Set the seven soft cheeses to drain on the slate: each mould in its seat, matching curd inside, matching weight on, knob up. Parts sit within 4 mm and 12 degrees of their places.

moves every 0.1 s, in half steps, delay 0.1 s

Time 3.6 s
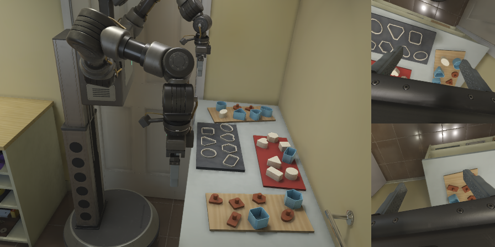C529 R500633420500600500499500600110e444549447 L521624600500600500499500600110e480525646

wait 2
R497502501500498500500
R494506500500494500500
R489510501501490498500
R485512501501488498500
R482518503501484498500
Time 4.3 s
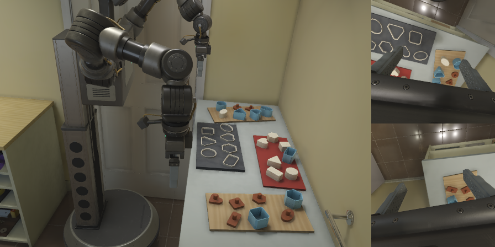C529 R499634420500600500495500600110e442550447 L522624600500600500499500600110e480525646

R479522506501480498500
R479528508499474496500
R477532511499470496500e461526479
R477538518502468494500
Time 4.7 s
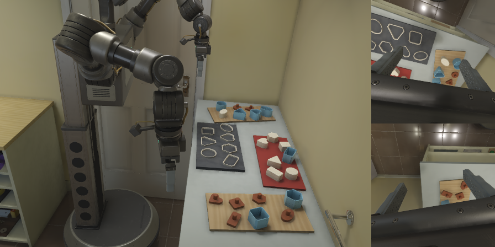C529 R495639421502600501480500598110e437552444 L522624600500600500499500600110e480525646

R481542525503464492500
R486546531501458492500e461536479
R489548540501452490500e461546477
R496548551500450487500e465550478
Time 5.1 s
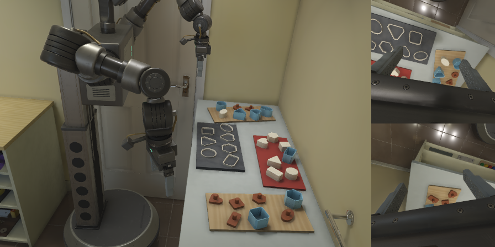C529 R491648426507600503455501589110e428559439 L521624600500600500499500600110e480525646

R501550561501446485500e469554479
R508548572499440483500e473558479
R515544583498436480500e480564479
R524538592495434477500e487562481
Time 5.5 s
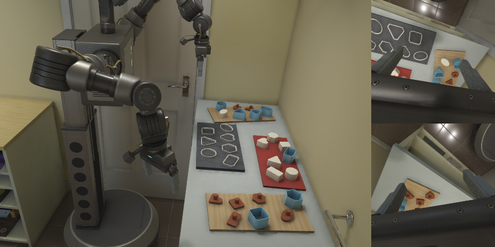C529 R491658438516598507424507565110e421570435 L521624600500600500499500600110e480525646

R531530603494432473500e497564484
R538522607497434470500e503572484
R554512598502442469500e518574485
R575506584508454471500e536574487
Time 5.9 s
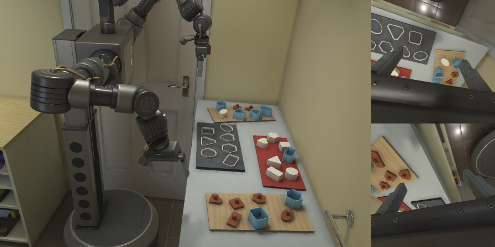C529 R497665459529595515406526522110e420584431 L521624600500600500499500600110e480525646

R599502564513470473500e555570493
R615496555518480477500
R625484554518480477500
R625474554516480478500e589542511 Le500498500
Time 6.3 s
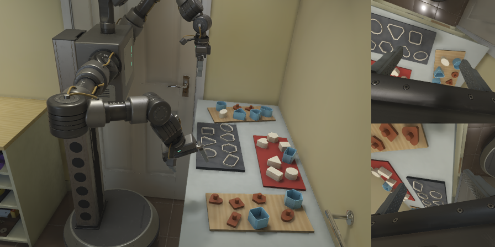C529 R517665474542585531410544500110e431600429 L521624600500600500499500600110e480525646

R624466558512478477500e596524515
R618458564509478480500e598506522
R587470569505480491500e595496525
R541490568500486506500e578482524
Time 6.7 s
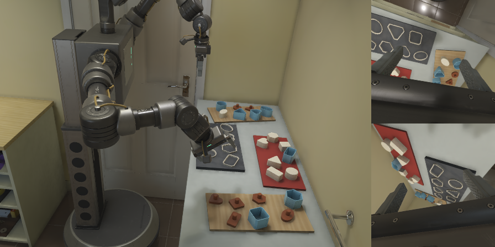C529 R542659486547575546418557491110e451606433 L521624600500600500499500600110e480525646

R501506568496490520500e568470525
R475514557493494527500e556460523 L497498501
R463514542490498530500e549456525
R461512527486500529500e542450525
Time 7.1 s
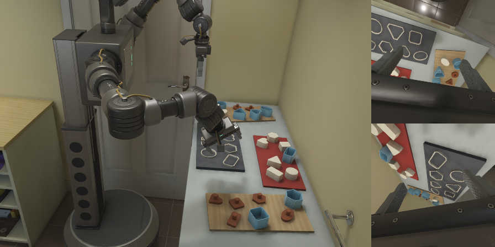C529 R545659500535581548414547483110e466600438 L522624600500600500499500600110e480525646

R462510513482502528500e538444525
R465506499479506527500e534442526
R466500487478508522500e527444526
R467496479479510520500e518442523
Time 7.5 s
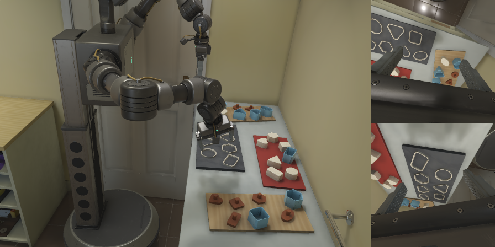C529 R537661503518591537406527480110e474589443 L522624600500600500499500600110e480525646

R470492471477510518500e515444524
R471488465478512516500e511450523
R474486464479512514500e506448521
R477484463479512512500e504452520
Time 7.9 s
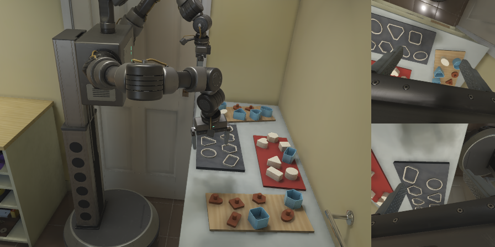C529 R531660497508597521402511485110e477578448 L521624600500600500499500600110e480525646

R480482464480512508500e501458517
R481484468483512507500e499464515
R484486472485510506500e499468515
R487488477490510505500e498474512
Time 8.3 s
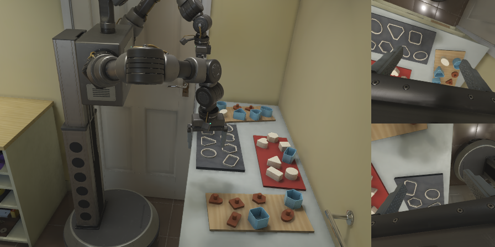C529 R527657491503600508400504492110e477569451 L521624600500600500499500600110e480525646

R492488480492508504500e497480508
R494492487493504502500e498486506
R496496492
hold
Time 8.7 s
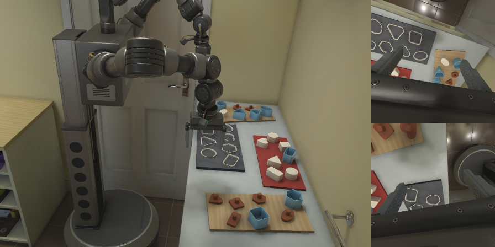C529 R524654485500600501400500499110e476564453 L521624600500600500499500600110e480525646

hold
hold
B500500499
B500500494
B500500486
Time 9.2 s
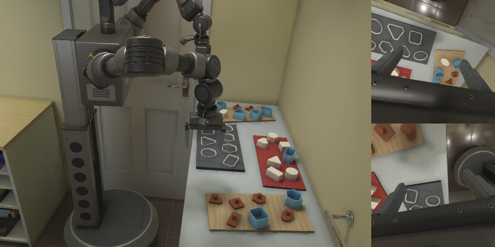C529 R524654485500600500400500499110e476564453 L521624600500600500499500600110e480525646

B500500477
R497500497 B500500469
B500500460
R499500497500502500500 L499500497 B500500452
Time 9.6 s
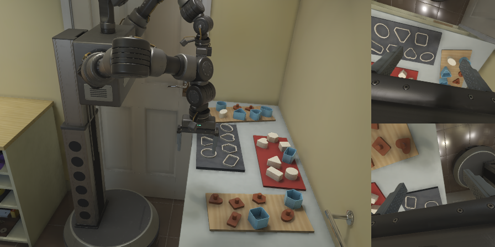C529 R516654476500600500400500506110e467564449 L522624592500600500507500600110e483525642

R498500499 L499500497 B500500445
B500500440
R498500499 B500500435
B500500429
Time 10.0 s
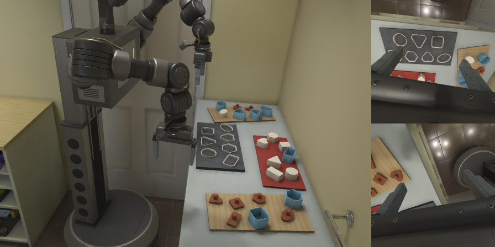C529 R495654460500600500403500524110e444564441 L521624572500600500523500597110e491525629

B500500424
L498498499 B500500420
B500500420
B500500417
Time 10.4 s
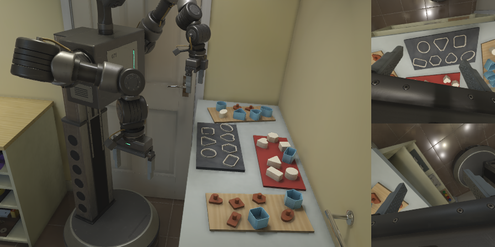C529 R468654445500600500409500543110e410564437 L515624550500600500542500591110e497525609

R497498501 B500500418
B500500417
B500500419
B500500422
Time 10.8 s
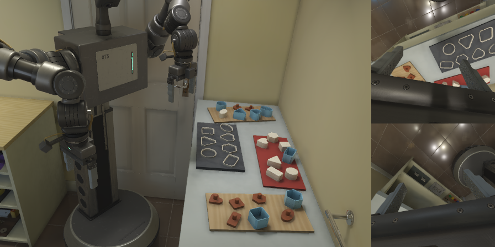C529 R425654434500600500425500566110e372564441 L500624522500600500566500575110e499525586

B500500425
B500500430
B500500434
R502500501 B500500441
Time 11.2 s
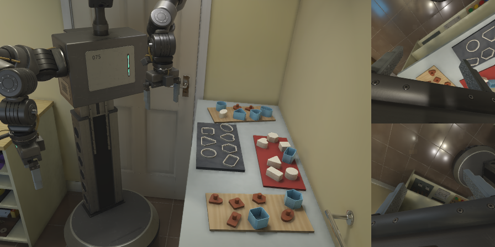C529 R390654434500600500441500581110e340564453 L483624503500600500581500559110e496525566

B500500446
L502500501 B500500454
R504498501 B500500462
B500500470
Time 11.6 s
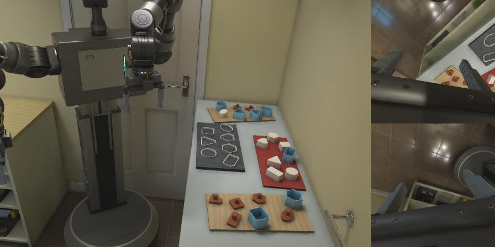C529 R367654438500600500454500589110e318564466 L469624492500600500589500546110e491525551

B500500478
L504500501 B500500487
R503500499 B501500495
B507500500
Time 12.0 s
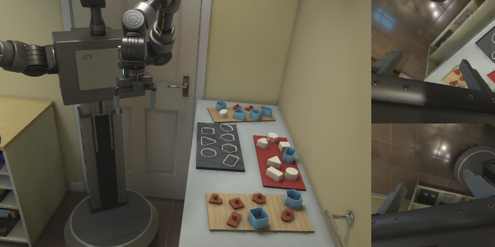C529 R358654441500600500460500591110e310564472 L463624489500600500591500541110e489525546

B518500501
L503502497 B531500501
B542500500
B551500501
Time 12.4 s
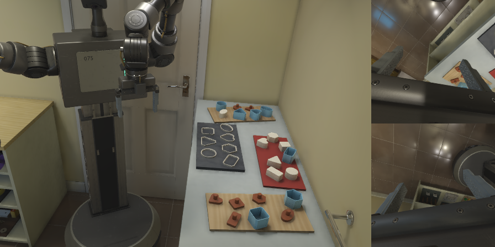C529 R362654433500600499460501591110e313564466 L467623482500600499591500541110e492525539

B559500501
B563500501
B565500500
B565500501
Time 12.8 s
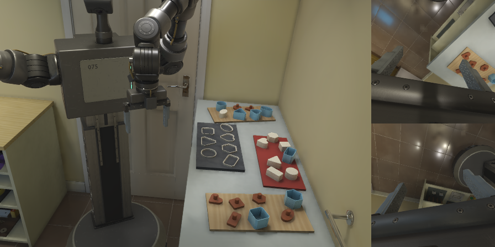C529 R373654409500600500459500591110e323564443 L478624458500600500591500541110e502525517

B562500501
B556500500
B548500500
B539500500
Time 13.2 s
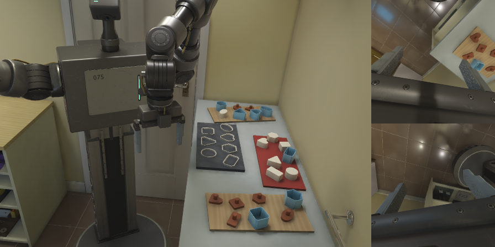C529 R384655385500600500459499591110e334564419 L489624433500600500591500541110e513525493

B528500500
B515500500
B505500502
B500500507
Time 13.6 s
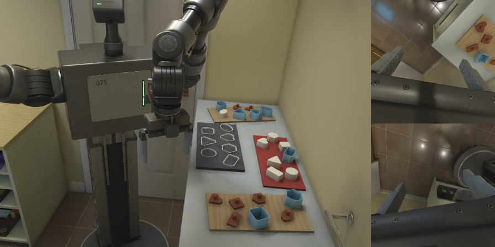C529 R389655375500600500459499591110e340564407 L493624424500600501591500541110e518525481

B499500516
B499500525
R507500498500498500500 L507502498 B500500533
R507500498 B501500540
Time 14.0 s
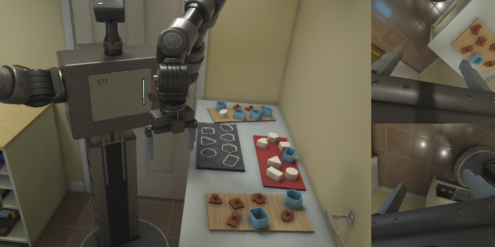C529 R394654375500600500455500589110e345564403 L496623428500600500589500545110e520525485

B500500549
B500500555
R501498503 B500500561
B500500567
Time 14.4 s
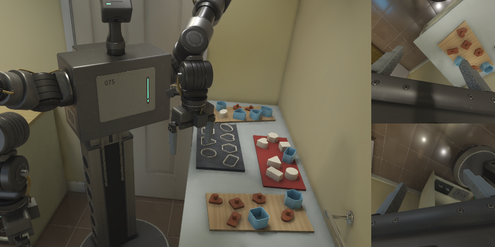C529 R420654369500600500441500580110e363564391 L512624439500600500581500559110e525525497

B500500571
R502500501 B500500576
L501500503 B500500579
B500500581
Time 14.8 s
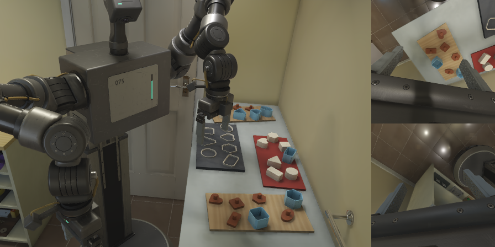C529 R450654369500600500426500568110e393564379 L527624454500600500568500573110e528525516

B500500582
B500500583
R500500500 B500500582
B500500582
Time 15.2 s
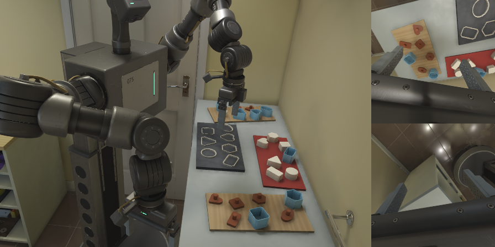C529 R492654379500600500411500545110e430564372 L543624482500600500545500589110e528525539

B500500578
B500500574
B500500571
B500500565
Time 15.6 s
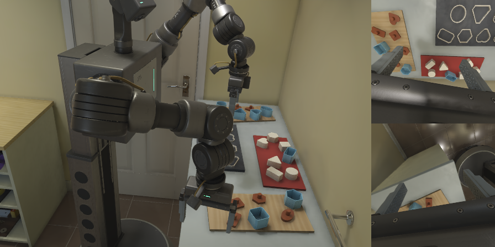C529 R525654396500600500403500523110e466564375 L550624508500600500524500597110e522525560

B500500559
B500500553
B500500547
R498500499 B500500539
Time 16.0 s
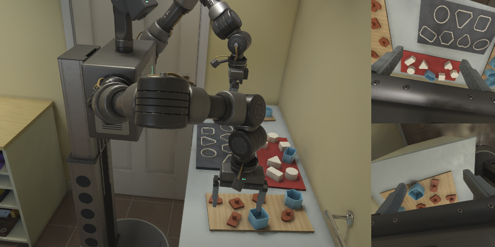C529 R546654413500600500400500506110e493564383 L551624528500600500506500600110e514525575

R497500497 L499500497 B500500530
B500500521
B500500513
R499500497
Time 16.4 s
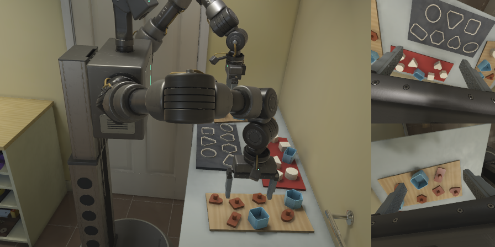C529 R554654422500600500400500498110e506564389 L550624537500600500498500600110e509525582

hold
hold
hold
hold
R504494506500500500460 L504490499500494500469
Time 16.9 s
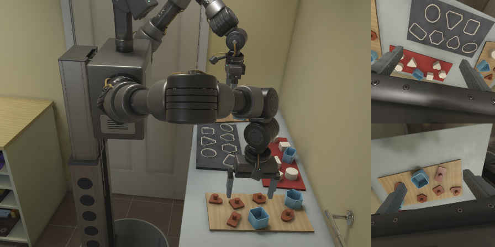C529 R555654422500600500400500497110e507564389 L550624537500600500498500600110e508525583

R513486511500502500460 L511482499499488502500
R525476519500504500460 L522472499499476504500
R537472529500504500465 L532472500500466506500
R554476541500506500500 L545478498499452508500
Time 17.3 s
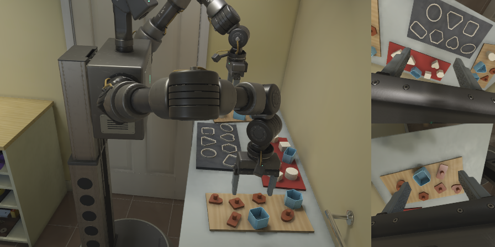C529 R556652423500600500400500498093e509563392 L552621537499600500492500600084e508525583

R564486549500508500500 L552492496497446509500
R573502554500510500500 L558500496494442511500
R576512557500510500500 L559502494495440509500
R572526556500510500500 L557500494493440508500
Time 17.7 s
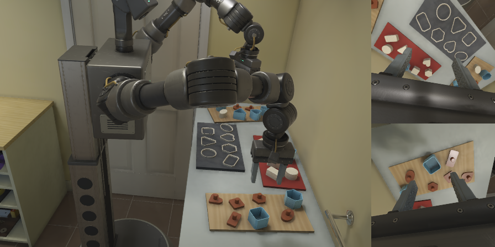C529 R570649434500600500400500504065e519560403 L563617536492600496453500588079e515531581

R567538552500508500500e562538561 L555500493491442508500
R564550549500508500500 L557500494492440506500
R563554546501508498500 L558506492492442506500
R562556548501508498500 L558524492491442503500
